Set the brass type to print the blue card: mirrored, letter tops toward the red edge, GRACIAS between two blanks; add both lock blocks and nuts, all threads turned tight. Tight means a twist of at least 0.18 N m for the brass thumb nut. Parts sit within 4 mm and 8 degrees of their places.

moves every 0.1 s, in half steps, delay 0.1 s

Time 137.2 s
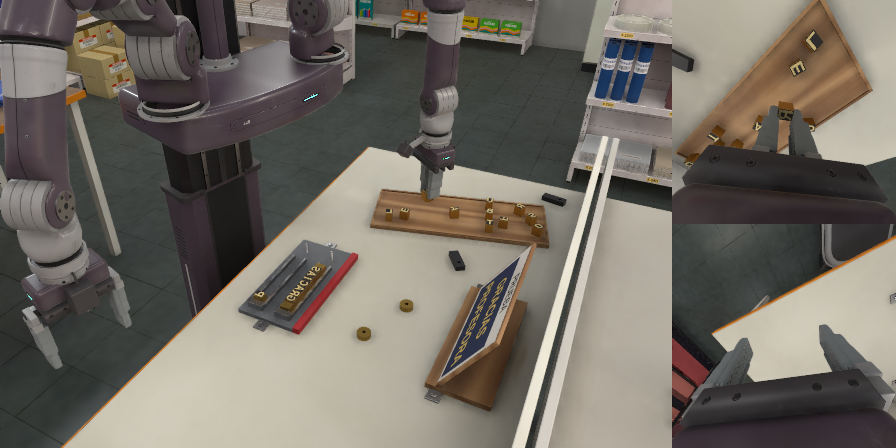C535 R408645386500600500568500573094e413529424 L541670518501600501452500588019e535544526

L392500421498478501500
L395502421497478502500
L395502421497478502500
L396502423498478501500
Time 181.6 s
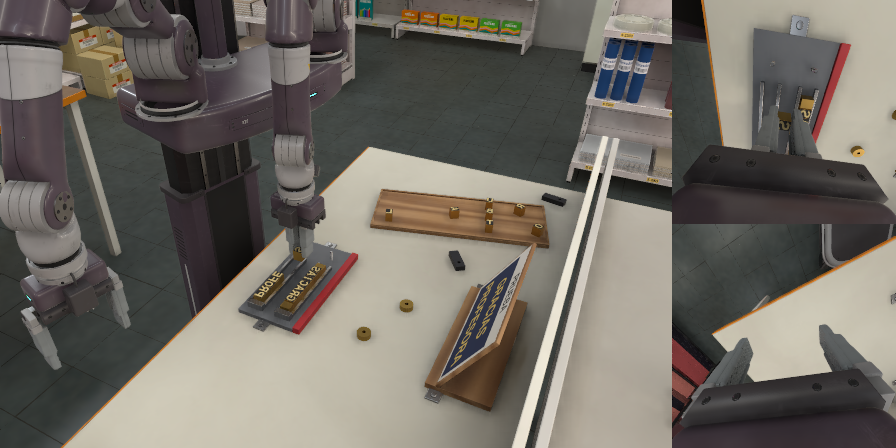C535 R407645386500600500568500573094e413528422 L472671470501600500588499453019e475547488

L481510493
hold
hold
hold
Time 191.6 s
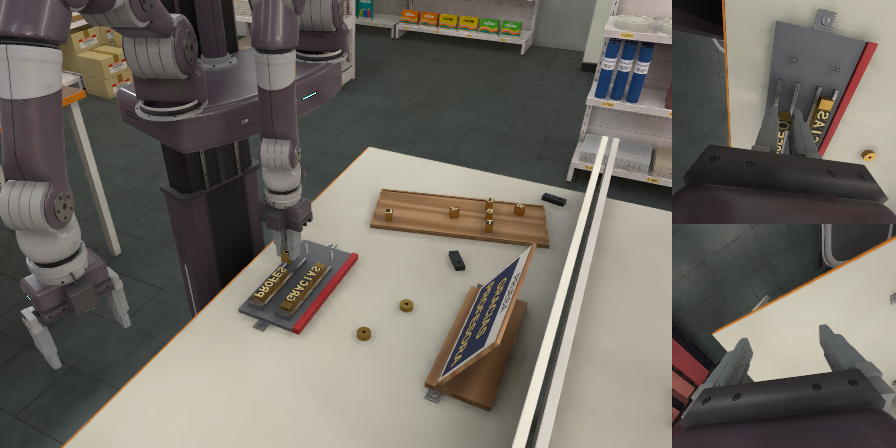C535 R408645386500600500568500573094e413528422 L470673472500600500589500454019e474548488

hold
L500508500
L500516500
L500520500
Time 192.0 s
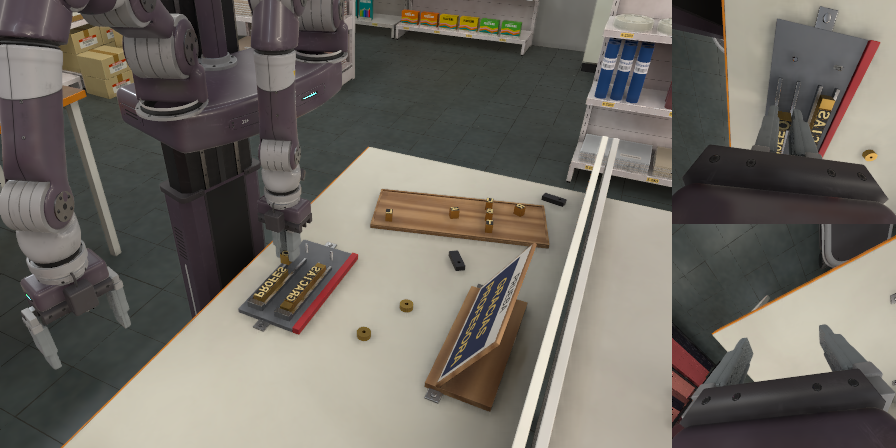C535 R408645386500600500568500573094e413528422 L470675472500600500589500455019e474550487

L500520500
L500518500
L499514498
L498508497
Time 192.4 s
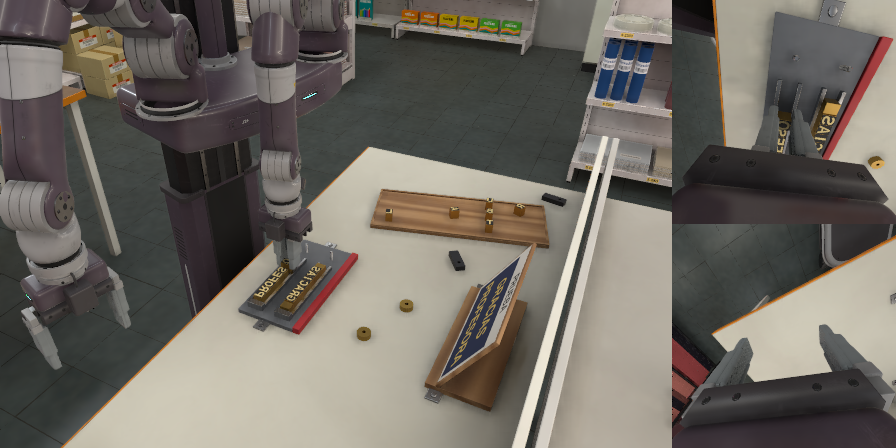C535 R408645386500600500568500573094e413528422 L470679471500600500589500455019e474554486

L496504498
L497502499500500500500
hold
hold
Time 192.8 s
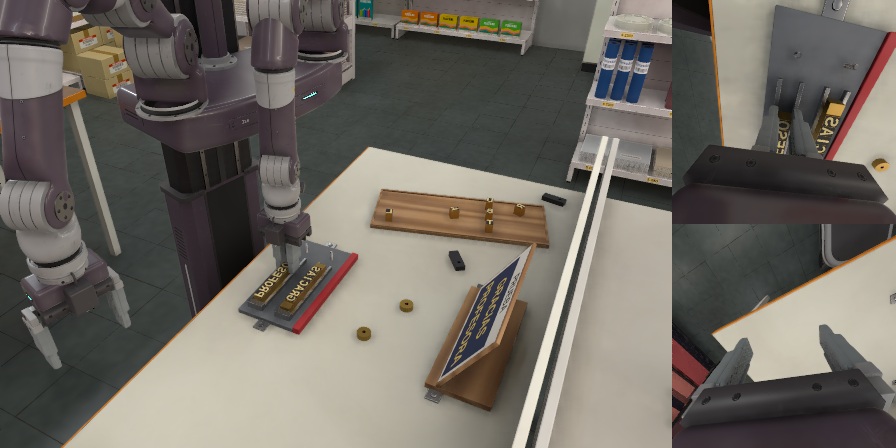C535 R408645386500600500568500573094e413528422 L470680471500600500589500455019e473555486

hold
L499498498500500500510
hold
hold
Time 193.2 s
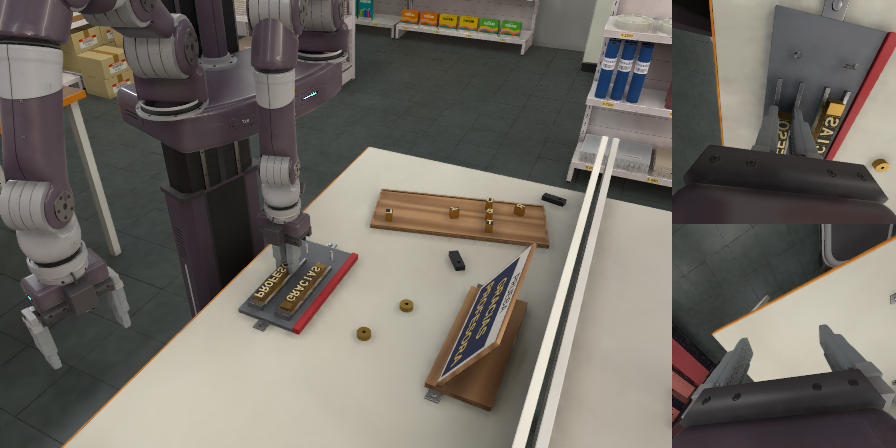C535 R408645386500600500568500573094e413528422 L470680470500600500589500454029e473555486

hold
hold
hold
L500490504
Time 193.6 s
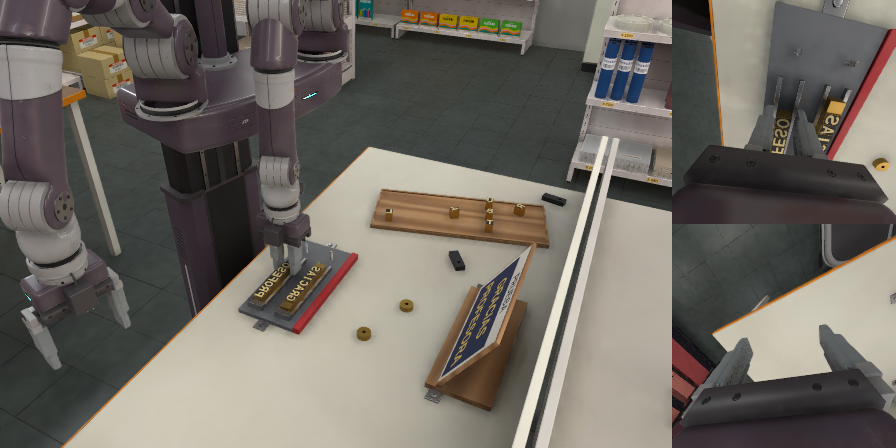C535 R408645386500600500568500573094e413528422 L470680470500600500589500455029e473555486

L500480504
L502472503
L508466505
L523470511500502500500
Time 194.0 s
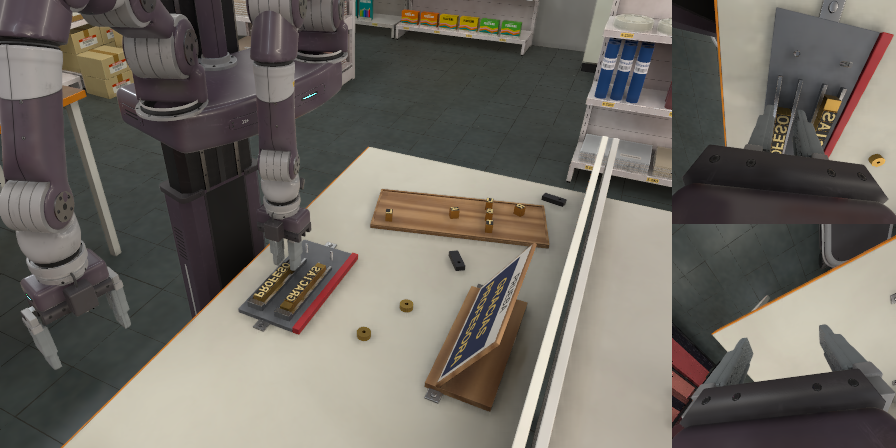C535 R408645386500600500568500573094e413528422 L470676470500600500589500455029e474550487

L549482522500504500500
L575492531500506500500
Re498502497 L598498541500508500500e580496516
Re497502495 L611500547500510500500e592500535
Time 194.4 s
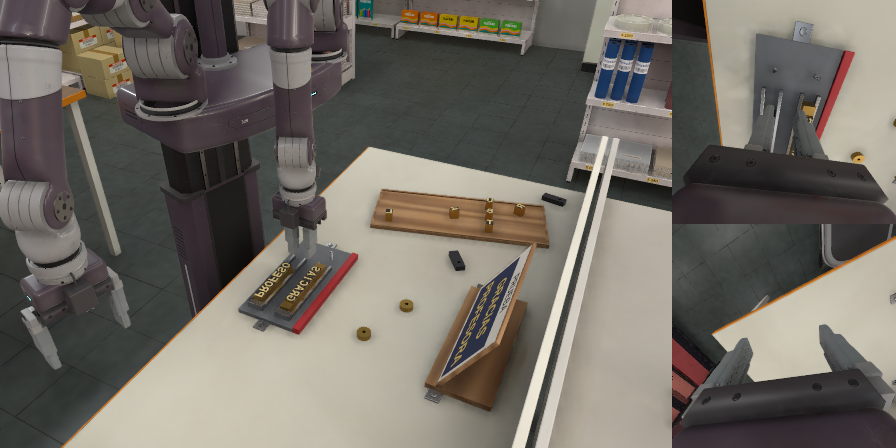C535 R407645386500600500568500573094e413528422 L483672475500600500587500451029e486546489

Re497502495 L614498547500512500500e595502547
Re500502496 L613498546500512500500e591502549
Re498502497 L613498546500510500500e590504555
L613498546500510500500e589504553
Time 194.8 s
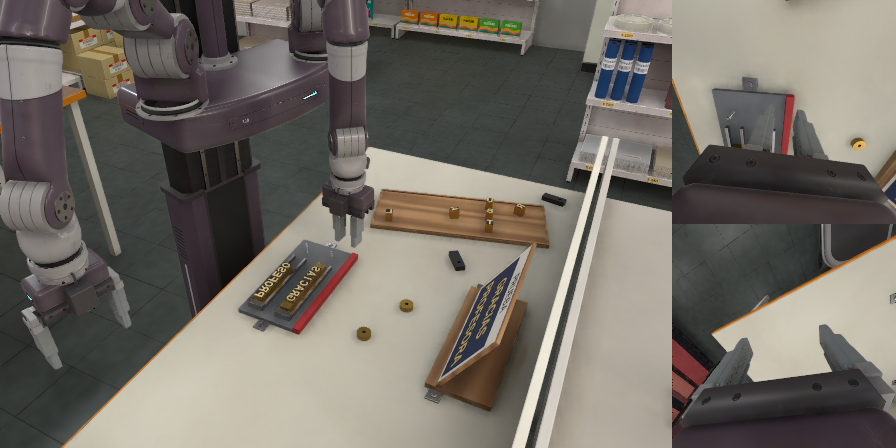C535 R408645386500600500568500573094e413528421 L508673485500600500583500444029e507547498

L614498545500510500500e588504547
L615500546500510500500e586504544
Re500498500 L618500547500510500500e580506550
L616498548501512497500
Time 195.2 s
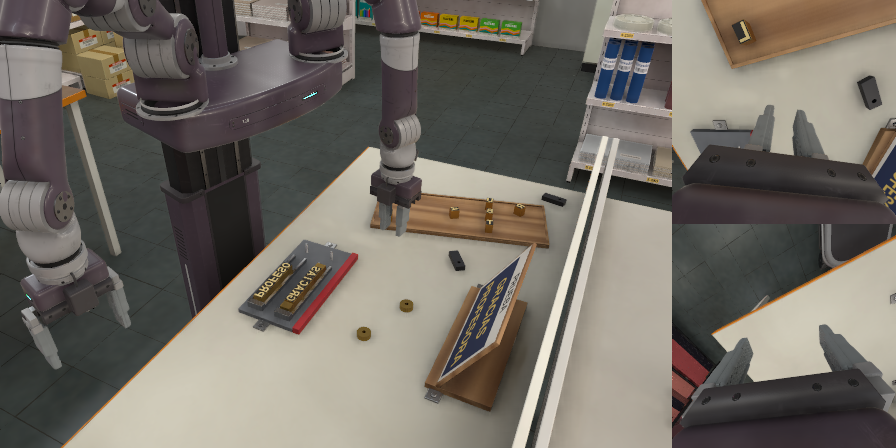C535 R408645386500600500568500573094e413528421 L532673494499600500578501438029e526548509

L615498549501512497500
L615500546501510497500
L616500548501510497500
L616500548502510499500
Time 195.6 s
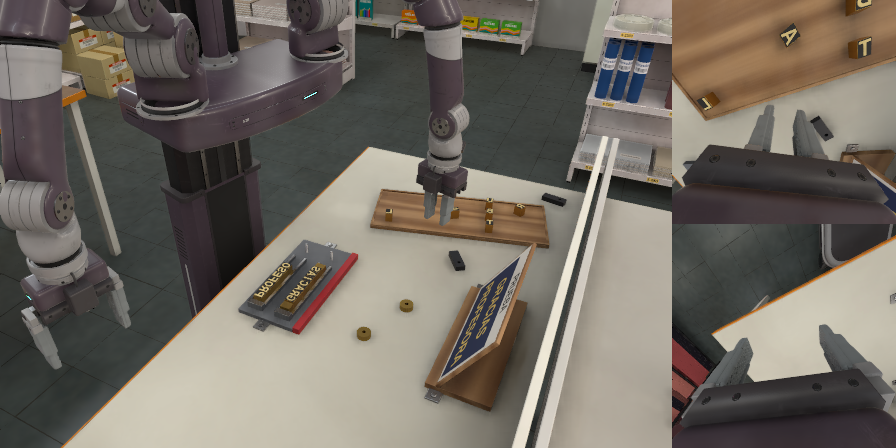C535 R408645386500600500568500573094e413528421 L557673504499600499573500432029e540550520

L616500548502510499500
L616498548501510497500
L616498548501512497500
L609502543501510497500
